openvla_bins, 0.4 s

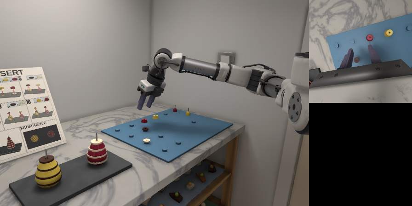R -42 11 936, -34 79 51, 68 -16 71, 44. Base. Camera 352, 2 -97 -25

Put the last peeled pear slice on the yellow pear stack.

153 139 196 128 128 128 102 128 128 128
